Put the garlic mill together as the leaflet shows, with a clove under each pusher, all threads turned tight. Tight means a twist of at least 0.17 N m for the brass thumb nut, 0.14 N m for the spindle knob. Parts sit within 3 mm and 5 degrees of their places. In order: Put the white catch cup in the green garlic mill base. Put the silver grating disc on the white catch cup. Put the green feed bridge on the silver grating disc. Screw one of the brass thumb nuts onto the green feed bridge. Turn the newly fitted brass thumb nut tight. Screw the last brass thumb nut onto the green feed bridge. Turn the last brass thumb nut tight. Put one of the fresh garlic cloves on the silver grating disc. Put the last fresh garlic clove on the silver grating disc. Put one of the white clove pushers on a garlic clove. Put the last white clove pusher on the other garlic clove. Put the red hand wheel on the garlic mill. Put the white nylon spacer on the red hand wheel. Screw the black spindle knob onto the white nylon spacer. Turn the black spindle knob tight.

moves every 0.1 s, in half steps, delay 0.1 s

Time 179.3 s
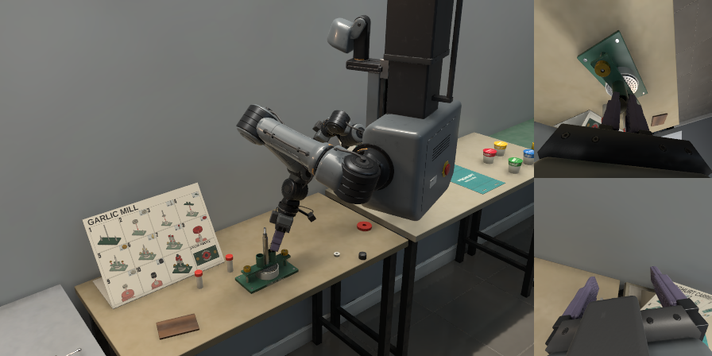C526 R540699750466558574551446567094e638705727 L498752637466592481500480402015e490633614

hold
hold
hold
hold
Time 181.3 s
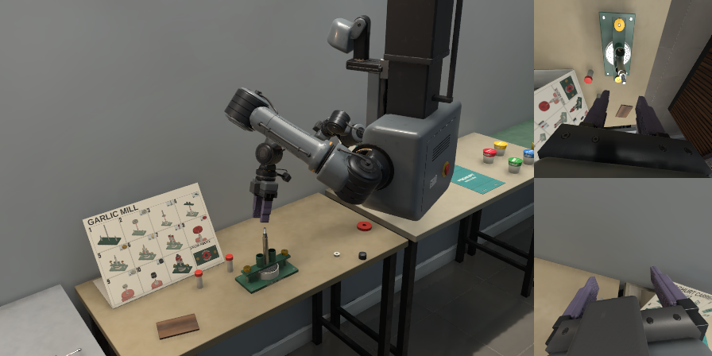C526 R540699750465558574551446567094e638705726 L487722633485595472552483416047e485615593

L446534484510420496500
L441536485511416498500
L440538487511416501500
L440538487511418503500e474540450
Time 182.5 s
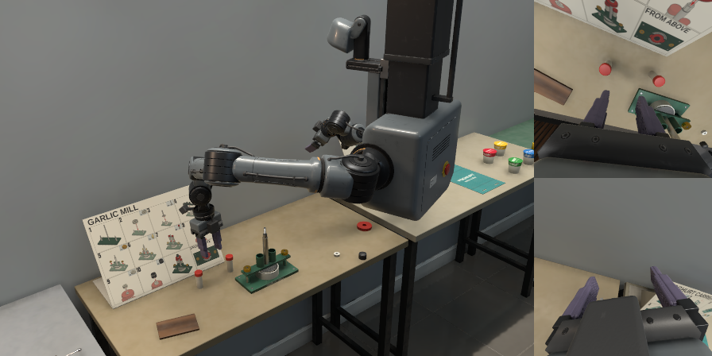C526 R540699750465558574551446567094e638705726 L445746623507600499564496577047e469643564

L451526487498440510500
L464524492500458506500
L478524496500474506500
L490520498500486503500
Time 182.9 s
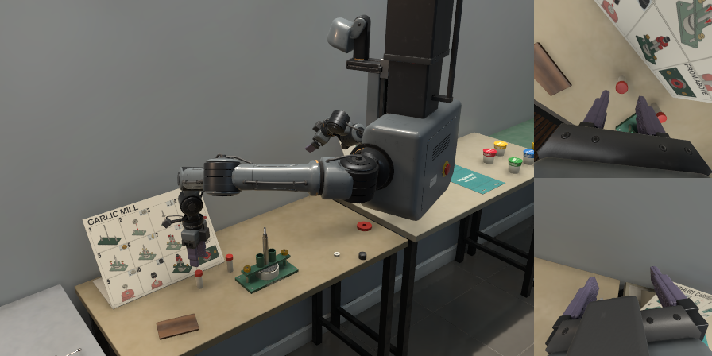C526 R540699750466558574551446567094e638705727 L436752620501600500528499596047e469649563

L497510500
L500504500
hold
hold
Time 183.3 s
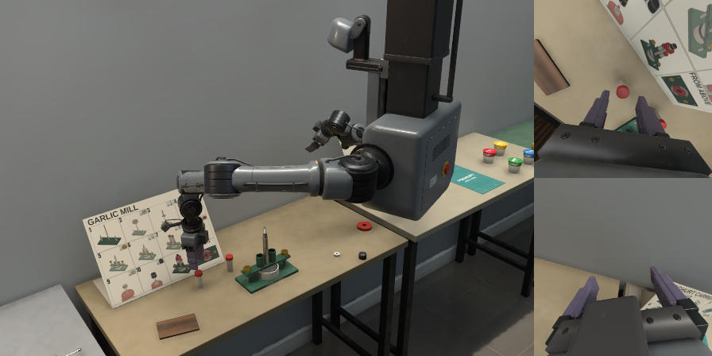C526 R540699750466558574551446567094e638705727 L435754620501600500524500597047e469651564

hold
L500514500499500501500e500500508
L500530500
L501538499
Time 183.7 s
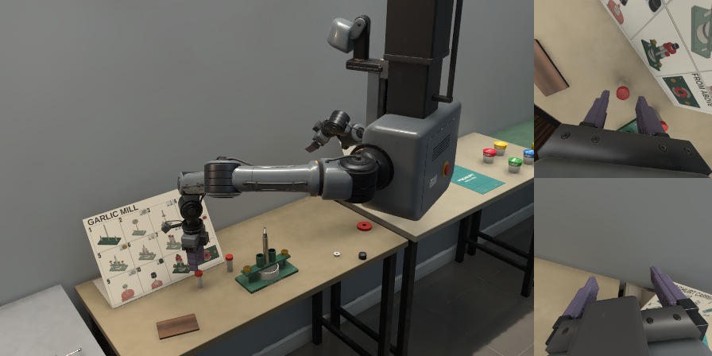C526 R540700750466558574551446567094e638705727 L435758620500600500524500597047e469652565

L501540499
L500534500
L500524500501498501500
L500512500
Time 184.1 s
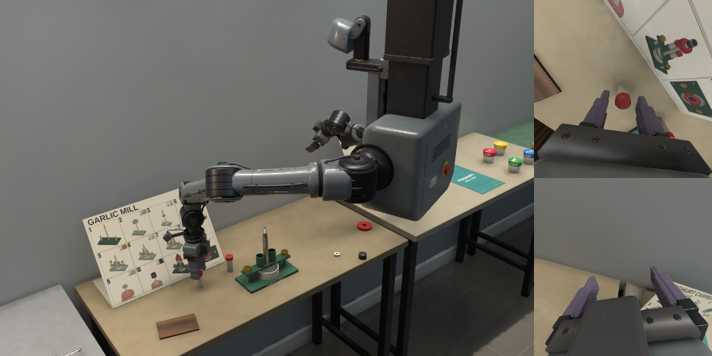C526 R540699750466558574551446567094e638705727 L435765620500600500524500597047e469656567

L500504500500500500500
hold
L500498500
L499498499500500500460
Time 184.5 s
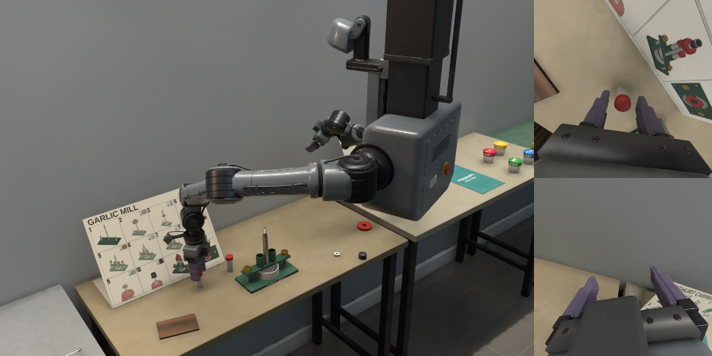C526 R540699751466558574551446567094e638705727 L435766620500600500523500597047e469657567

L499500499500500500460
L500500500500500500460
L501500501500500500460
L500500500500500500470
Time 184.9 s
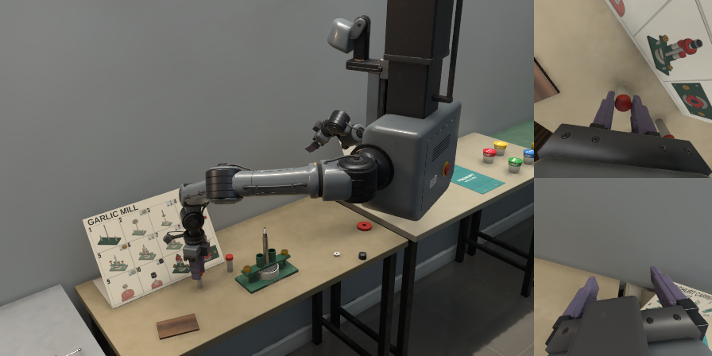C526 R540699750466558574551446567094e638705727 L435765620500600500523500597026e469657567

hold
L500496500
L500478500
L501460501
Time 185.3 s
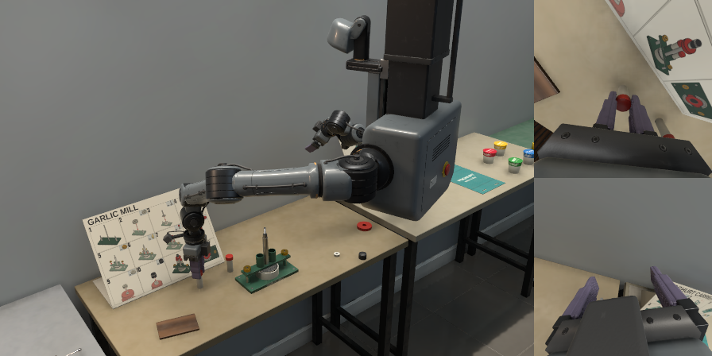C526 R540699750466558574551446567094e638705727 L435765620500600500523500597025e469657567

L510450502500494500500
L527450506500488500500
L551456508500476500500
L573462513499464499500
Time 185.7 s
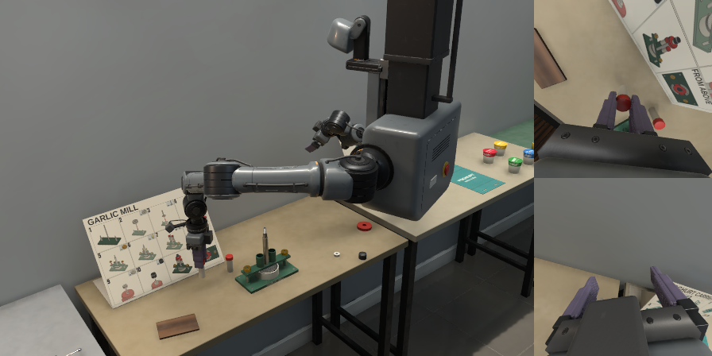C526 R540699750465558574551446567094e638705726 L439754621499600500516500599025e469651563

L593462516499456499500e501484483
L601458520500452500500e501482486
L604456520500450500500e501478499
L605456521500448497500e502468511
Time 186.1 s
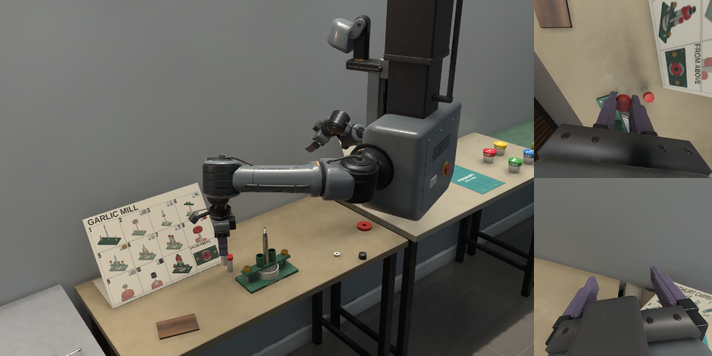C526 R540699750465558574551446567094e638705726 L460745625499600500482500598025e469648558

L601458520500452497500e504460523
L593462516499456499500e504464526
L573472513499464499500e503476521
L552486510500476497500e505480520
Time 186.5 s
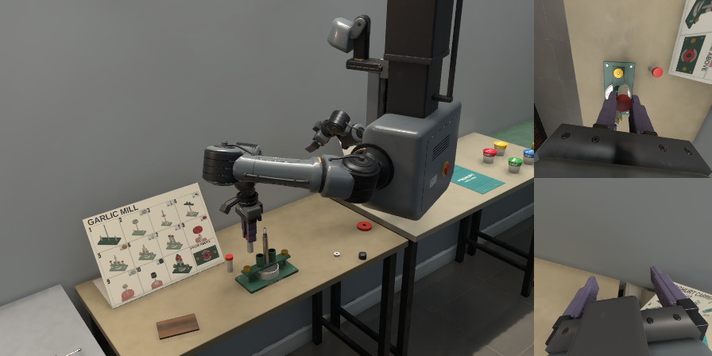C526 R540700750466558574551446567094e639705726 L481736629499600500449500586025e469640561

L529510506500486497500e503484519
L511524503500494500500e501498516
L504520502500498500500
L503510500
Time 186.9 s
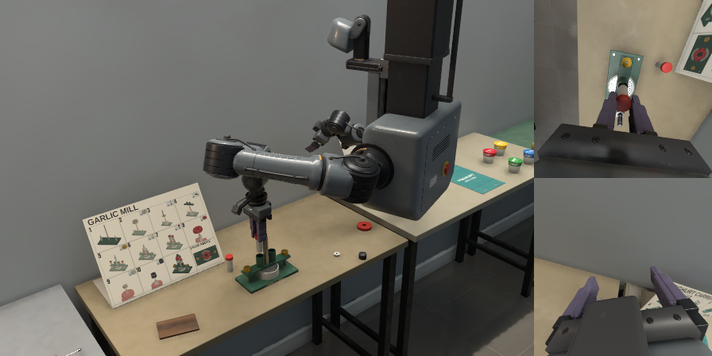C526 R540699750466558574551446567094e638705727 L486738630500600500441500581025e470638565

hold
hold
hold
hold
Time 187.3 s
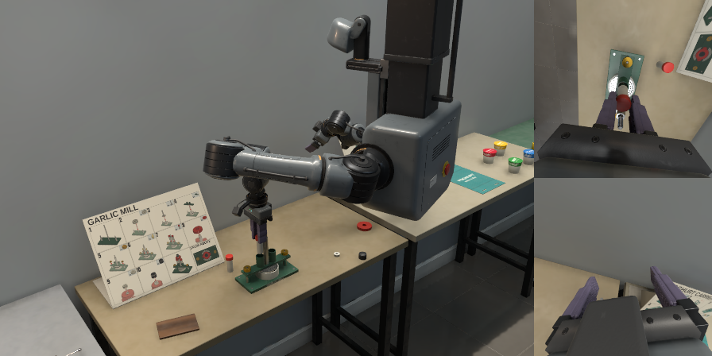C526 R540699750466558574551446567094e638705726 L486739630500600500441500581025e470638566

hold
L497508500
L496518498
L499520499
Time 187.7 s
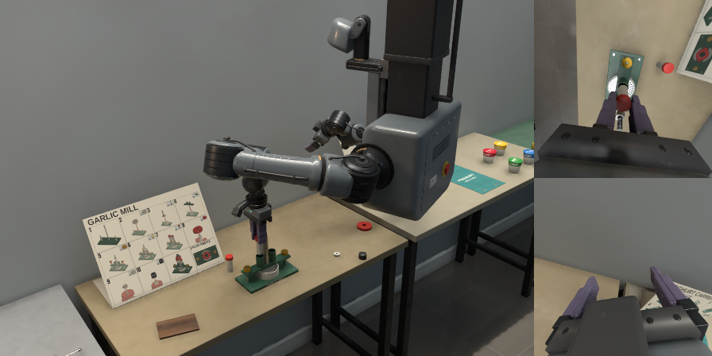C526 R540699750466558574551446567094e638705726 L486740630500600500441500581025e470639566

L500516500
L500508500
hold
L500500500
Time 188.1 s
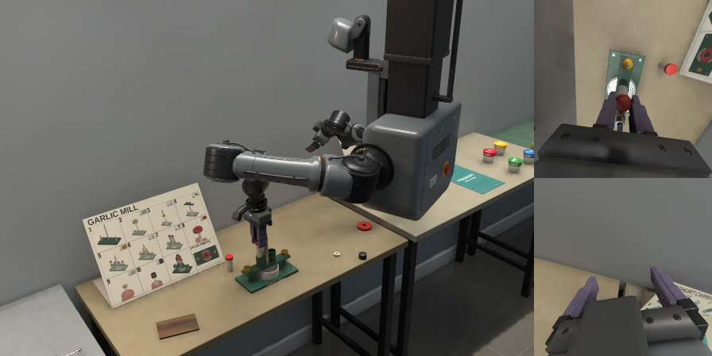C526 R540699750466558574551446567094e638705726 L486743630500600500441500581025e470641566

hold
hold
L500506500
L500514500499498501500
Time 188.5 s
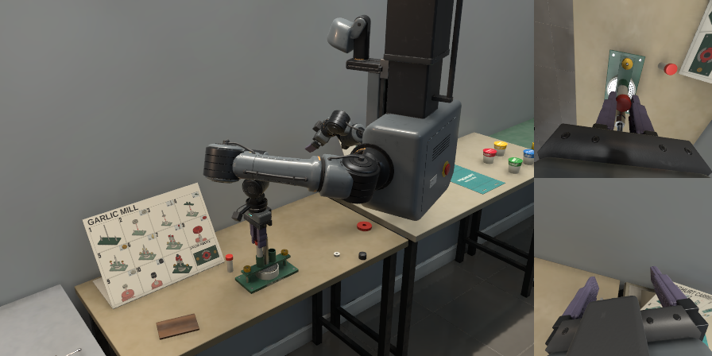C526 R540699750466558574551446567094e638705726 L486743630500600500441500581025e470641566

L500516500
L500514500
L500508500
hold
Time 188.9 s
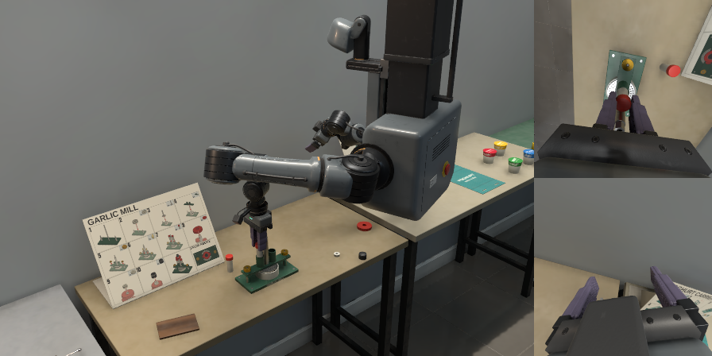C526 R540699750466558574551446567094e638705726 L486746630500600499441501580025e469643568

L500500500
hold
L500500500500500500522
hold
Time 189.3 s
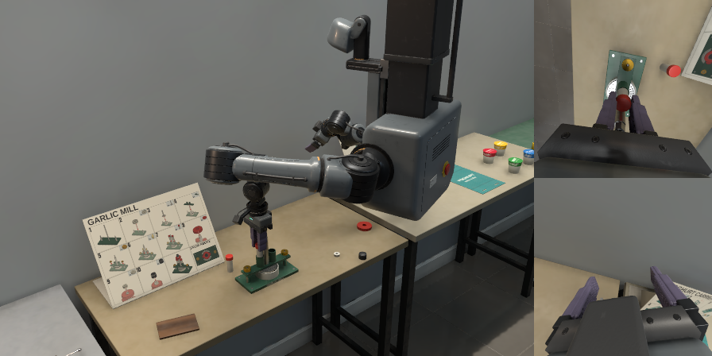C526 R540699750466558574551446567094e638705726 L486746630499600499441500581025e469643568

hold
hold
hold
hold
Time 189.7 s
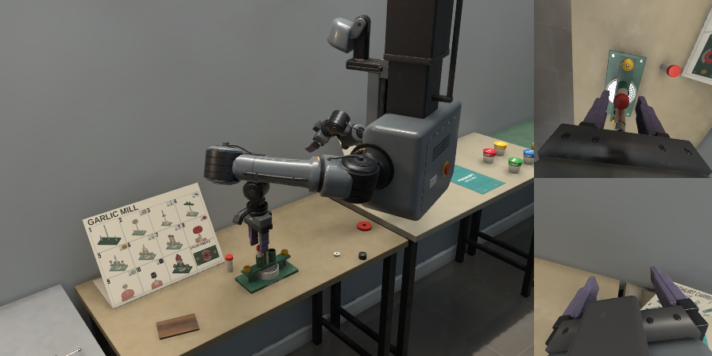C526 R540699750466558574551446567094e638705726 L486746630499600499441500581047e469643568

L500496500
L500478500
L500456500
L496442501500506500500e505462488
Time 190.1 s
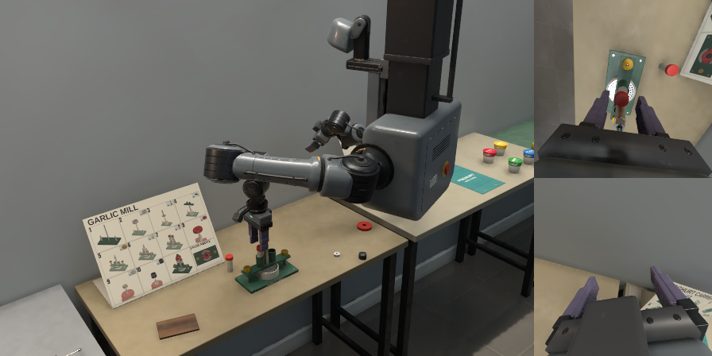C526 R540699750466558574551446567094e638705726 L486743630499600499441500581047e469642567

L490440504500514500500e506458489
L487460506500520500500
L484486509500526500500
L474510513499538499500
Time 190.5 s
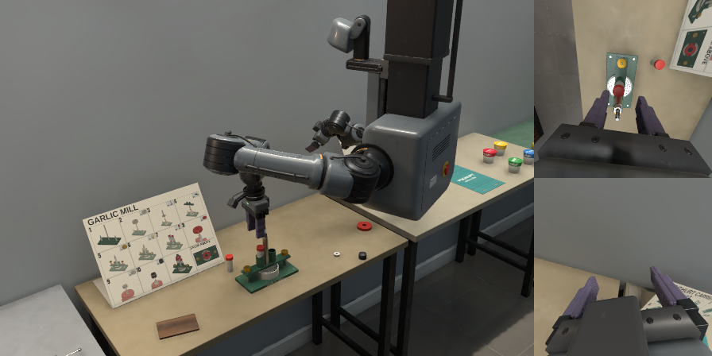C526 R540699750465558574551446567094e638705726 L484733631499600500451500587047e471634565

L462526518499552499500
L452538521500570500500
L443546527503584500500e502508533
L437550529503592500500
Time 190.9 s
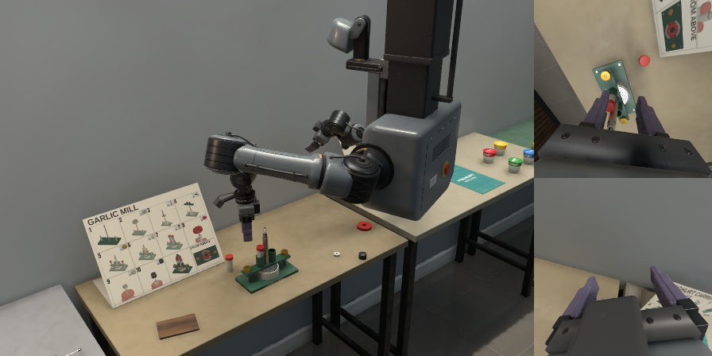C526 R540699750466558574551446567094e638705727 L475739635500600499494501600047e471636569

L439548531500590500500
L448542525500580500500
L456536520501566501500e500530524
L469532514501546501500e500526518
